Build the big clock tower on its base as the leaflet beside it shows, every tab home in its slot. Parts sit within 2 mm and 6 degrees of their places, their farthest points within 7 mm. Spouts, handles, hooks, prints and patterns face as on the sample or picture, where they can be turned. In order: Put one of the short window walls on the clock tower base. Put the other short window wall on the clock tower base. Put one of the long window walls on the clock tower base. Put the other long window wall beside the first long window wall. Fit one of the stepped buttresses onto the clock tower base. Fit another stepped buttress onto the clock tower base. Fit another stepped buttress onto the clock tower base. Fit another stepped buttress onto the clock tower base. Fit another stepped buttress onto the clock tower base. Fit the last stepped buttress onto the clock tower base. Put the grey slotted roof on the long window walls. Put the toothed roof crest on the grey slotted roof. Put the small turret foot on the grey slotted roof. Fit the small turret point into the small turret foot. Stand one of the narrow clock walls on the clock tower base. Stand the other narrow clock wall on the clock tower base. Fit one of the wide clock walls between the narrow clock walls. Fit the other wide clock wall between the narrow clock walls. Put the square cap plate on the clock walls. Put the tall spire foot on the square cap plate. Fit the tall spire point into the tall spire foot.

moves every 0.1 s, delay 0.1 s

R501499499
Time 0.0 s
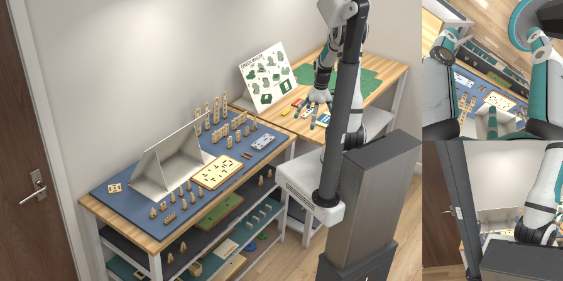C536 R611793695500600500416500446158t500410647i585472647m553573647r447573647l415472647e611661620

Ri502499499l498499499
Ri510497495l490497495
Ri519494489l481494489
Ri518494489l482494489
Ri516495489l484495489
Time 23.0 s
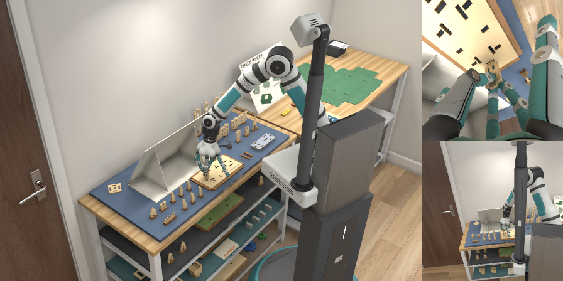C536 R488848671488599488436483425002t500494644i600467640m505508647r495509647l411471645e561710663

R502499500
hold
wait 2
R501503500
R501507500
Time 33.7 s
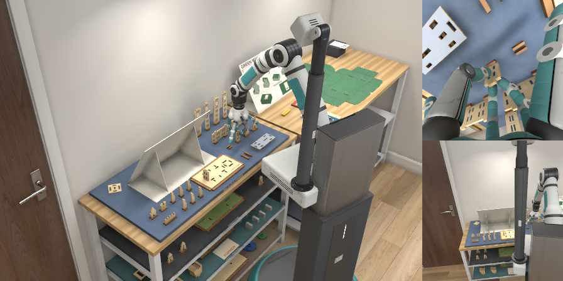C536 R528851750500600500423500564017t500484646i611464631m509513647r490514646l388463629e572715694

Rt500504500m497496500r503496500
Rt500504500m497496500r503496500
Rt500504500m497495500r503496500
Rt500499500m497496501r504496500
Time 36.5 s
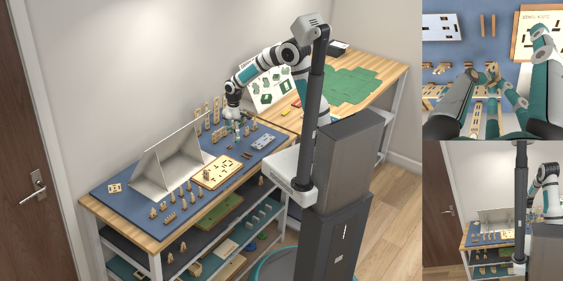C536 R520835728501600500400501505001t500491645i591471645m505507647r494507646l411471645e578705677

R492498474500482501500
R492498474500482500500
R492499474499482500500
R492500475499482500500
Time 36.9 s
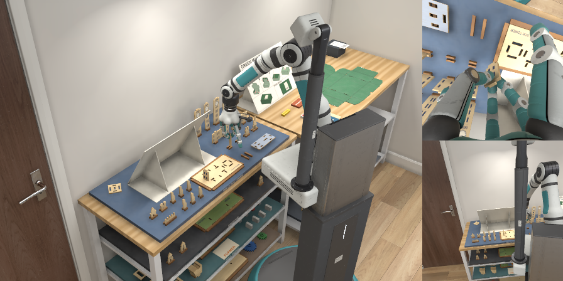C536 R516834716500600501403500477001t500491645i591471645m505507647r494507646l411471645e578704672

R492502475500482500500i499500500m482476476r518477476
R492503474500482501500
R492505475500483501500
R493508477500483500500
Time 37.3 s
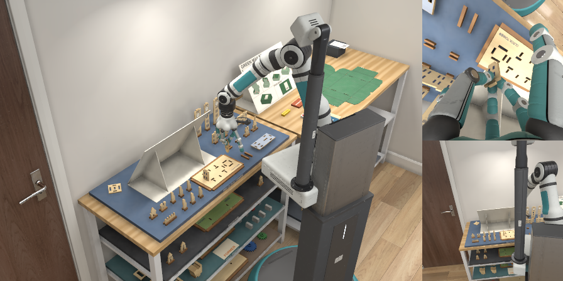C536 R511835705500600500413500451001t500491645i590471645m505507647r495507646l411471645e577703668

R494513479499482500500
R495516483499483500500
R498516490500487500500
R500514496500491501500
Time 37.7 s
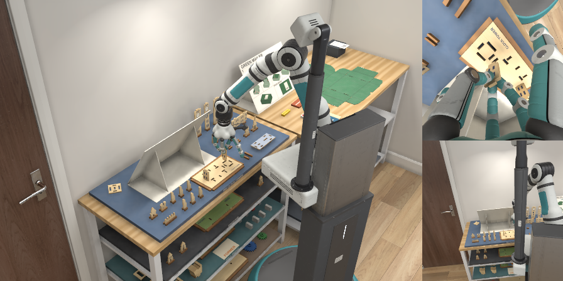C536 R508841696500600500429500429001t500491645i590471645m505507647r495507646l411471645e573705667

R501508499
R501501500500499500500
hold
hold
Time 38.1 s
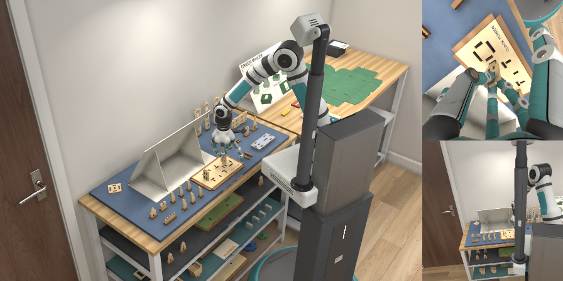C536 R508845695500600500435500424001t500491645i590471645m505507647r495507646l411471645e570706667

hold
R501504500499501502500
R501509500498501503500
R502507500
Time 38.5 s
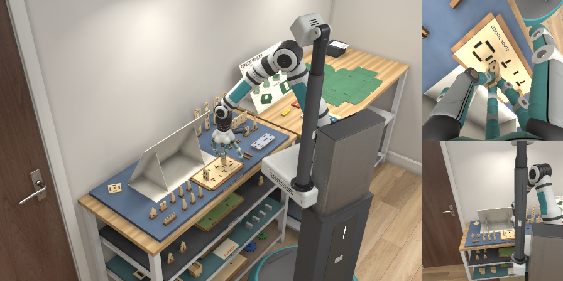C536 R508846695499600499435498424001t500491645i590471645m505507647r495507646l411471645e570706668

hold
hold
hold
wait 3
R501503499
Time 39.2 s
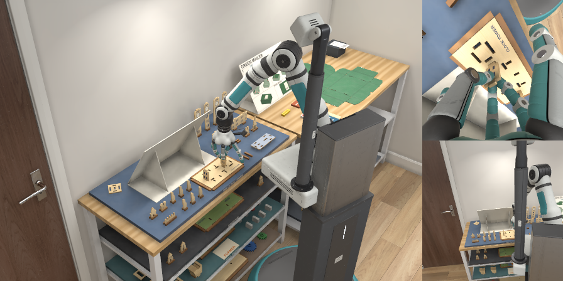C536 R508848695498600498435497424001t500491645i590471645m505507647r495507646l411471645e569707669

R501507499
hold
hold
hold
R501506500
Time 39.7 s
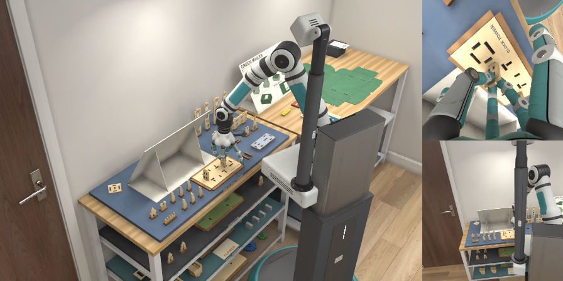C536 R508849695498600498435497424001t500491645i590471645m505507646r495507646l411471645e568708669

R501510500
R502509500
hold
hold
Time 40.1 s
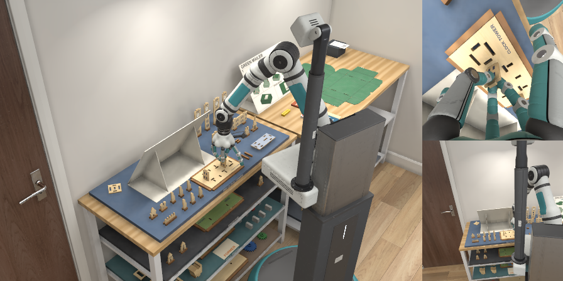C536 R508851695498600498435497424001t500492645i590471645m505507646r495507646l411471645e566708670

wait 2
R502502500
R502500500t500523483i499500500m486481484r515482483
Rt500508495i499500500m495493495r506493495
Rt500499500i501500500m500500499r500500499
Ri501500500m500500499r500500499
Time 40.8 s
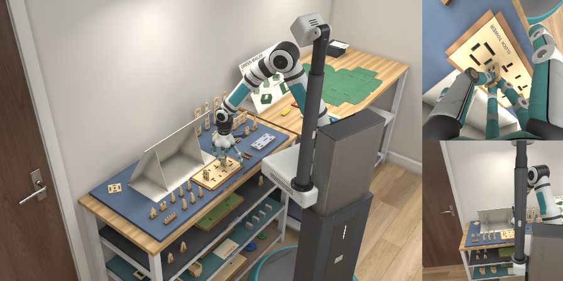C536 R508851695498600498435497424002t500491645i589471645m506507647r494507646l411471645e566708670

Rm500500499r500500499
Rt500500499
Rt500498500m501501500r499501500
Rt500498500
Rt500498500
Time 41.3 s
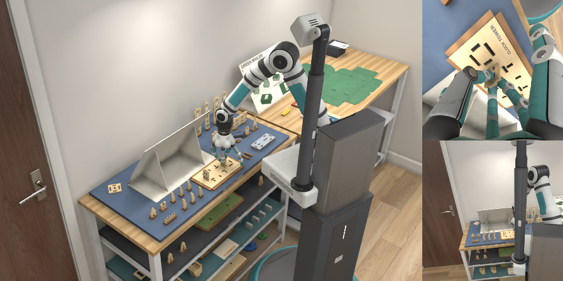C536 R508852695498600498435497424008t500488645i590471645m507509647r493510646l411471645e566708670

Ri507498496m501502500r499501500l492497496
Rt500500501i512496493l488496493
hold
Rt500499501i511496492r500501500l488496492
R501498499t500497501i510497492m501502500r499502501l490497492
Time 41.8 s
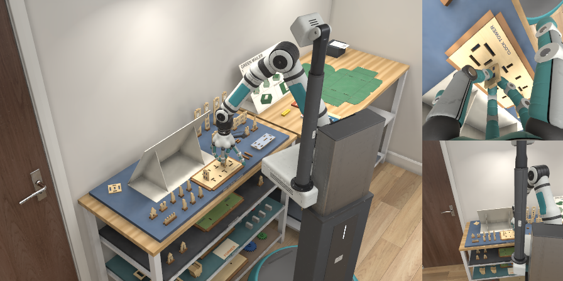C536 R508852695498600498435497424011t500487646i600468639m509511647r492511646l401468640e566708670

R501493499t500495501i509497493m502503500r498504501l491497493
R501486500t500496500i506498495r498503500l493498494
R501479500i504499497
R502475500500502500500
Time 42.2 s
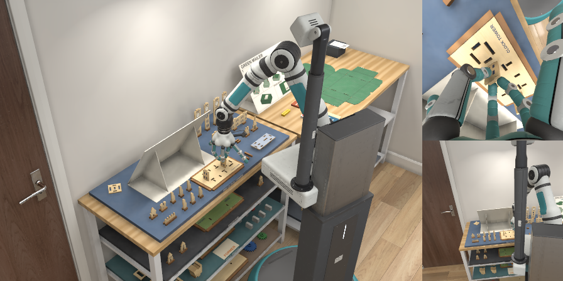C536 R508849695498600498435497424018t500483647i610464631m510513647r490514647l390464632e568707669

R504475501500507500500
R506477504500512500500
R511479510500515500500
R516481515500517499500
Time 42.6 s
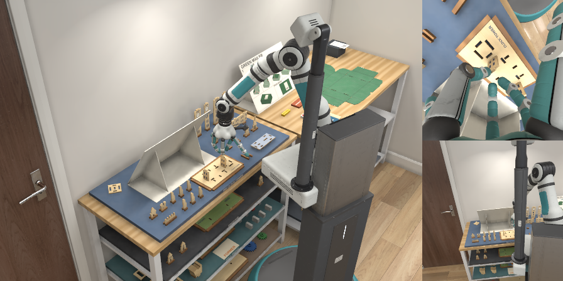C536 R509838695498600499427497431020t500482646i613464630m511514647r490514646l388464630e576703666

R518486520499518499500i500500499
R516490523500518500500
R513494526500518500500
R509496528500517499500
